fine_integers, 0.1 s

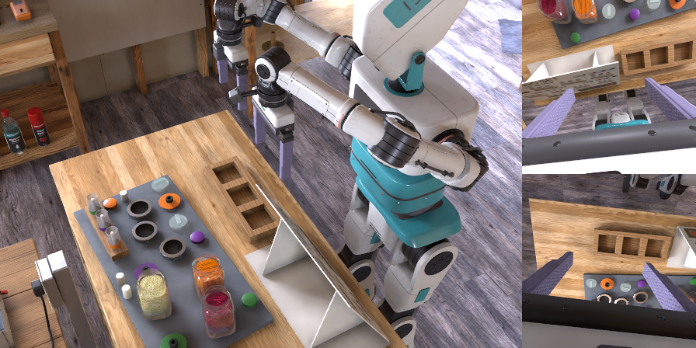R 410 -306 337, 0 0 -100, 0 100 0, 128. L 440 20 375, 0 0 -100, 0 -100 0, 128. Base. Camera 913 1024 1374, -29 -66 -69, -91 41 -1
41001,-30637,33676,-1,-31385,-1,12800,44037,1957,37476,31387,27,14,12800,0,0,0

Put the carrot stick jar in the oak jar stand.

40974,-30641,33688,-2,-31418,-5,12800,44010,1952,37488,31409,25,16,12800,0,1,1237
